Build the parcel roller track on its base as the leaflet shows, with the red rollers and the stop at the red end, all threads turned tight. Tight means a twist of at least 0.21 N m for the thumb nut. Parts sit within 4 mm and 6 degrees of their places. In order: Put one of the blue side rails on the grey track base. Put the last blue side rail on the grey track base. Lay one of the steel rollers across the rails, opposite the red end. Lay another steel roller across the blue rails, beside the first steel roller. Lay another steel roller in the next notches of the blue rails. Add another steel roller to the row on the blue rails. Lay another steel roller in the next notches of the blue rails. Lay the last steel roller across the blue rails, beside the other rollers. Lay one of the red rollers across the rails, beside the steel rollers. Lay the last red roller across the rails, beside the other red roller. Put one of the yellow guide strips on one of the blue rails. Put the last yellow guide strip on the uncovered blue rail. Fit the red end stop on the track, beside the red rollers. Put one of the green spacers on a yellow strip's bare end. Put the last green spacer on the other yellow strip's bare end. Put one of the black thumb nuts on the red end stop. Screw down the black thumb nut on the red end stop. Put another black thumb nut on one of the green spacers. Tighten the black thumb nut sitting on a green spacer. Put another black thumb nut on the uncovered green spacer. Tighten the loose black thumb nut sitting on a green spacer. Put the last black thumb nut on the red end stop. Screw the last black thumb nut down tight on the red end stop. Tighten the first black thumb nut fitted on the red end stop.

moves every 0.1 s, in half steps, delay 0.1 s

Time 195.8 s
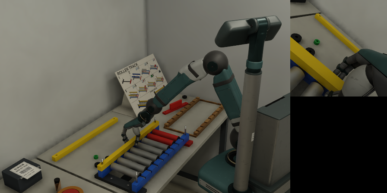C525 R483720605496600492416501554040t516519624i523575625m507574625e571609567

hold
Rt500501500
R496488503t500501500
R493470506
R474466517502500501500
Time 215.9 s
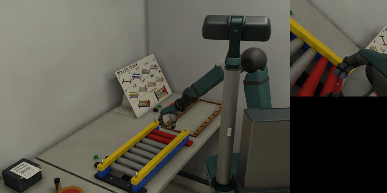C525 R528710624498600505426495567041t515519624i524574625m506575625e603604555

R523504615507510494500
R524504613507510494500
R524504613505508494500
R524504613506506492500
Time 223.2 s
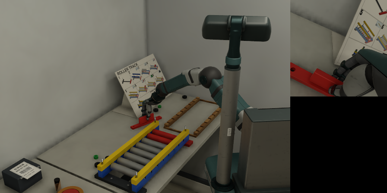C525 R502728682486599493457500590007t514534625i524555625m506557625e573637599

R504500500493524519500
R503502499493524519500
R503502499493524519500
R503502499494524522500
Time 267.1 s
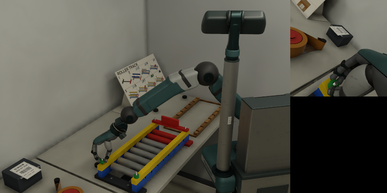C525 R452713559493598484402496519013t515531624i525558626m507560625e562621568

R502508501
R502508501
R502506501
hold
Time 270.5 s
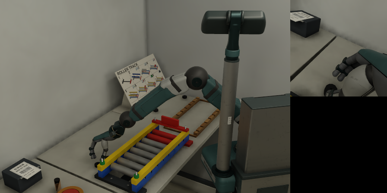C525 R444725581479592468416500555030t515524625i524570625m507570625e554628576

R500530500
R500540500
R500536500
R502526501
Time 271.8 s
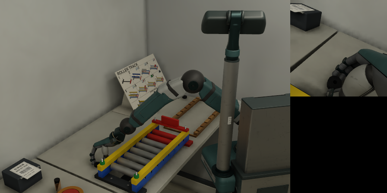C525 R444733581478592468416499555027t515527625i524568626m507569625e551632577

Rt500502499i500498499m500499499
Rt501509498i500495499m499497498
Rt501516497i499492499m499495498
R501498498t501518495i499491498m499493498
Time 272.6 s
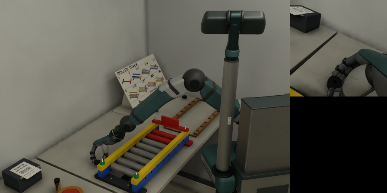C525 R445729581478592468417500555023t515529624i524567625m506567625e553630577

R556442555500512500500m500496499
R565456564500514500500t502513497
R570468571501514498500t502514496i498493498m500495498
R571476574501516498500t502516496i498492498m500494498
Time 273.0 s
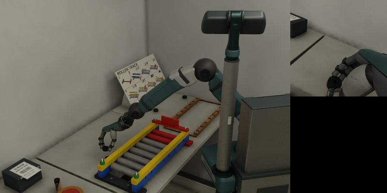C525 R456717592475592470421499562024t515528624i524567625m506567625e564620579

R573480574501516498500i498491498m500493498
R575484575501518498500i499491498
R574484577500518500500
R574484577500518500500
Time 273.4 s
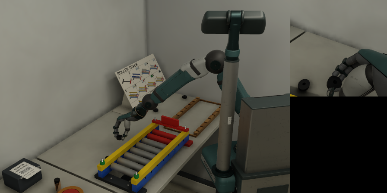C525 R472712608472592473429500571023t515529624i524568625m506567625e576613582

R574484577501520498500
R574484577501520498500
R574484577501520498500
R575484575501520498500
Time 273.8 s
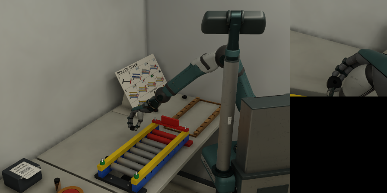C525 R488709624469592477441500580023t515529624i524567625m506567625e587608584

R571484574500520500500
R567486569500520500500
R564490566501520498500
R560494561501518498500
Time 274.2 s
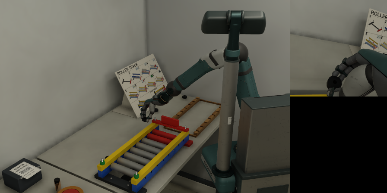C525 R503705639465592482454500589023t515529624i524567625m506567625e595606584

R549502552501514498500
R535506539500510500500
R521506521500506500500t501513496i499492498m500495498
Rt501511497i499493498m500496499
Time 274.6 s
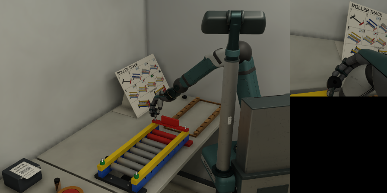C525 R513705649464592486464500593023t515529624i524567625m506567625e598605584

hold
hold
hold
hold
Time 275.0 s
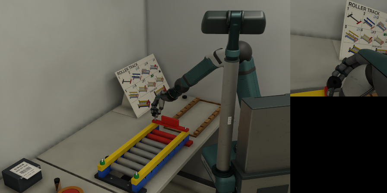C525 R514706650464592486465500594024t515528624i524567625m507567625e599605585

hold
R499500502
hold
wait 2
R501502498505494498500
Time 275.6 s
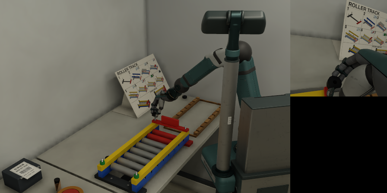C525 R514706651464592486465500594024t515528624i524567625m507567625e598605585

R502506496509490495500
R502508496506492496500
R501510498
R500512500
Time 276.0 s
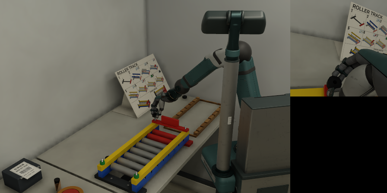C525 R514707650467594489460497591024t515528624i524567625m507567625e598605585

R500510500
R500506500
hold
hold
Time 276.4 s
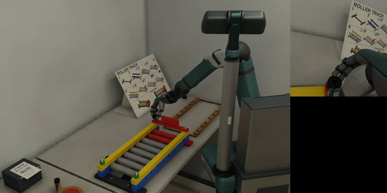C525 R514709650467594489460497591024t515528624i524567625m507567625e597606586

hold
R500504500
R500506500
R500508500
R501506498
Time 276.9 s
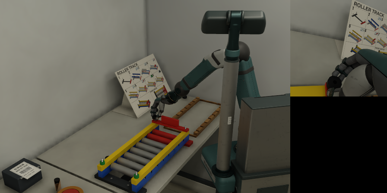C525 R514710650467594488460497591024t515528624i524567625m507567625e597606586

Rt501512497
Rt501514496i499492498m500495498
Rt501515496i499491498m500494498
Rt501516496
Rt501512497i499493498m500495498
Rt500504499i499498499m500498499
Rt500499500i500501500m500501500
Rt500496500i500503500m500503500
Rt500495500i500505500m500505500
Rt499490500i500508500m500508500
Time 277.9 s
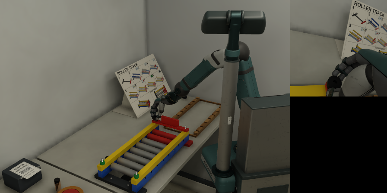C525 R514710650467594488460497591027t516527625i524570625m507569625e597606586

Rt499489500i500504500m500505500
Rt498489499
Rt498493499
R500500500i499499500
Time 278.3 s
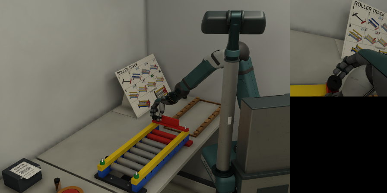C525 R514711650467594488460497591043t515516624i524575625m507575625e596606586

R500496500t500502500
R500478500t500504501
R500462500500498496500
R497466501497492488500t500503500
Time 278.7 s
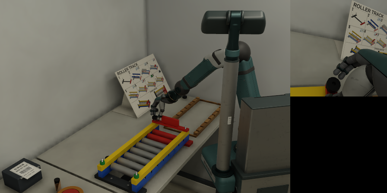C525 R514707650467594488459497591042t515517624i523574625m507575625e598606586

R494480504493488477500
R492490503490484473500t500501500
R493494501491482472500
R495496502490482473500
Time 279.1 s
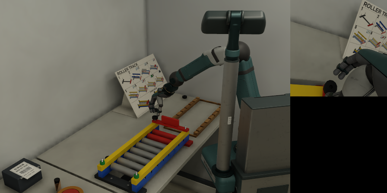C525 R514703650485597481451509587040t515519624i523574625m507575625e597606586

R494496504490482473500
R494496504490480473500
R495496502488480474500
R493498501488480474500
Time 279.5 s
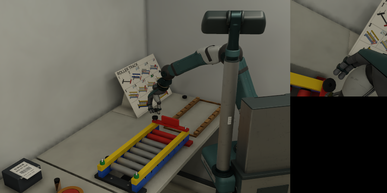C525 R514703651508596473442527577040t515519624i523574625m507575625e591608591

R493498501487480476500
R495498502487480476500
R495498502486480478500
R495498502486480478500
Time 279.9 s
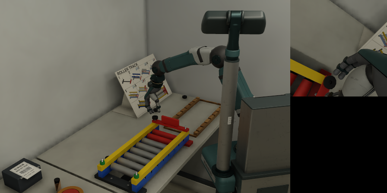C525 R513702651530589466438545564040t515519624i523574625m507575625e583613597

R495502502485480480500
R495512502489486486500
R497520501494490490500
hold
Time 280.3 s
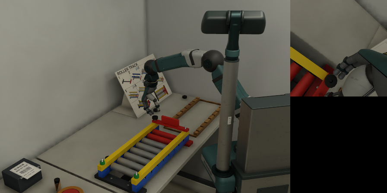C525 R513703651545581463437559551040t515519624i523574625m507575625e576620603

R500504500
R500500500500500500500
hold
R501500494t500494500i500506500m500506500
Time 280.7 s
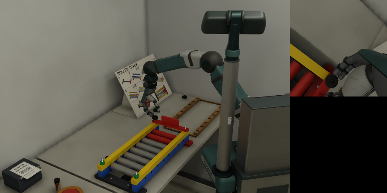C525 R513704651547580463437560550040t515519624i523574625m507575625e574621604

R503498461t500483500i500518500m500517500
R505498438
R516500475m500510500
R531500528m500503500
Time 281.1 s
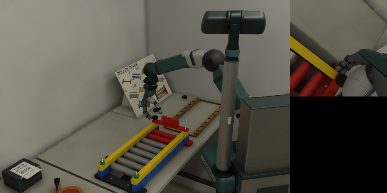C525 R513704643547580463437560550071t515505625i524590626m507592625e576618600

R542500555t500498500
R543502549m497497500
R493502523m499497500
R443502495i499495501
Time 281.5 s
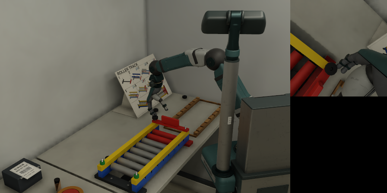C525 R520704652547580463437560550077t515502625i524594625m506594625e579618603

R452502453i500498500m500498500
R493500430
R524496472
R532500531i500501500
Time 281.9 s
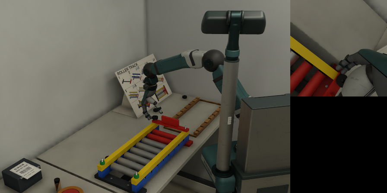C525 R513704643547580463437560550075t515502625i524591625m506593625e576618600

R541502555
R543500549m498495501
R495500524
R443502495i499495501
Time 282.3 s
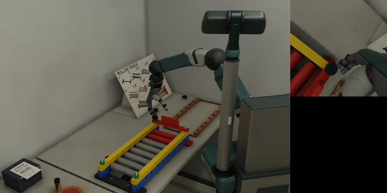C525 R520704652547580463437560550076t515502625i524594625m506592625e579618603

R451504455i500498500m500501500
R495502431m500501500
R524496472i500501500
R533498529i500501500
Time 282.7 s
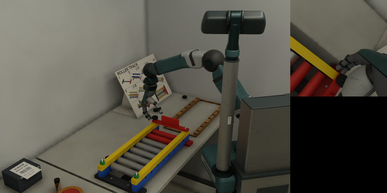C525 R513704643547580463437560550076t515502625i524591625m506594625e576618600

R542502555m499496500
R543502549m498494500
R493500523
R442502497i499495501m500499500
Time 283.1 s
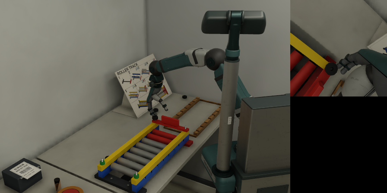C525 R520704652547580463437560550076t515502625i524594625m506591625e579618603

R452502455m500501500
R495500431i500499500
R524496472
R533500529i500501500
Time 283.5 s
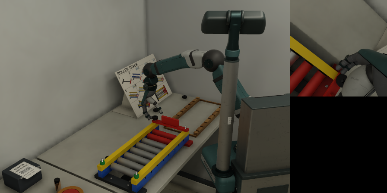C525 R513704643547580463437560550075t515502625i524591626m506593625e576618600

R541504555
R543500549m498495501
R495500524
R444502498i499495501m500499500
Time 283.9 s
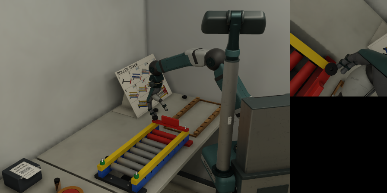C525 R520704652547580463437560550077t515502625i524595625m506592625e579618603

R452502455
R493500430i500499500
R523496471
R533500529
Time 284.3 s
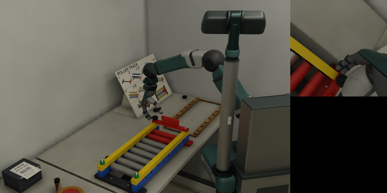C525 R513704643547580463437560550075t515502625i524591626m507593625e576618600

R542504555i500501500
R543502549m497495501
R495500524i498497500
R444502496i498495500m500499500
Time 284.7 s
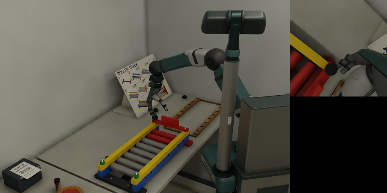C525 R520704652547580463437560550076t515502625i524594625m506591625e579618603

R452502455i500498500m500501500
R493500430
R523496471m500501500
R533500529
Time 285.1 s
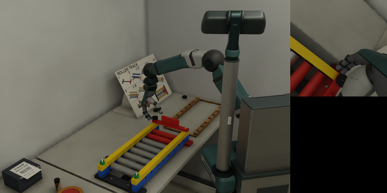C525 R513704643547580463437560550076t515502625i524591625m506593625e576618600

R542502555m499497500
R543500549m498494500
R495500524m499497500
R444502498i498495501
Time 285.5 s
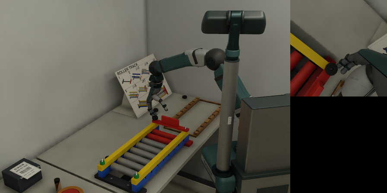C525 R520704652547580463437560550076t515502625i525594625m506591625e579618603

R452504455m500501500
R495502431i499500500
R523496471i500501500
R530498530
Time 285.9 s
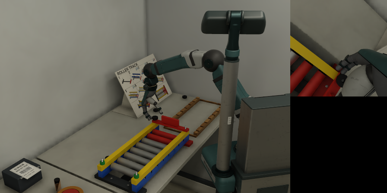C525 R514704643547580463437560550076t515502625i523591626m506594625e576618600

R542502555m499496501
R545500550
R495500524i499496500m499497500
R442502497m500500499
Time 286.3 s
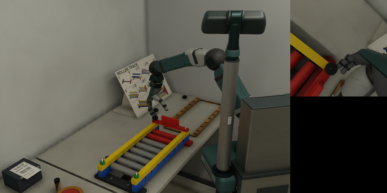C525 R520704652547580463437560550076t515502625i524594625m506591626e579618603

R451504455m500501500
R495500431m500501500
R524496472
R533500529
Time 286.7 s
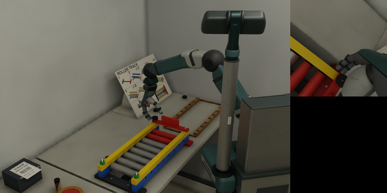C525 R513704643547580463437560550076t515502625i524591625m506594625e576618600

R542502555
R543500549m498494501
R493500523m499497500
R442502497i498495501m500499500
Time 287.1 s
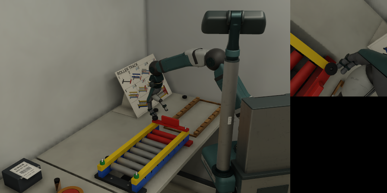C525 R520704652547580463437560550076t515502625i525594625m506591625e579618603

R452504455i499499501m500501500
R495502431
R524496472
R533498529
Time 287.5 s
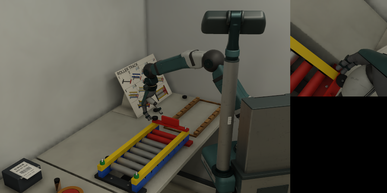C525 R513704643547580463437560550076t515502625i523592626m506594625e576618600

R542502555
R543500549m498494501
R500502520i499496500m499497500
R451502497i499495500m500499500
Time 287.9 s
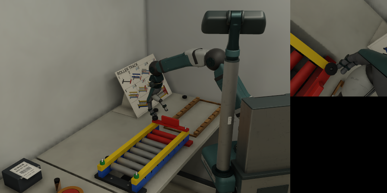C525 R520704652547580463437560550076t515502625i524594626m506592626e579618603

R453502491
R484500497i500501500m500501500
Ri500501500
R500500500
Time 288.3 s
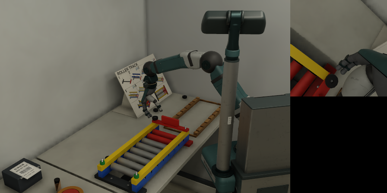C525 R513705651547580463437560550075t515502625i524591625m506591626e574621604

hold
hold
R502500463
R504500435
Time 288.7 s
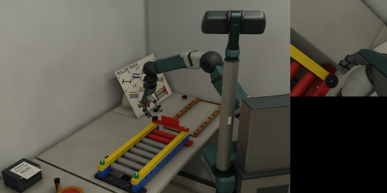C525 R513705650547580463437560550075t515502625i524592625m506592626e574621604

R516498475
R529500532
R542502555
R541500548m498495500
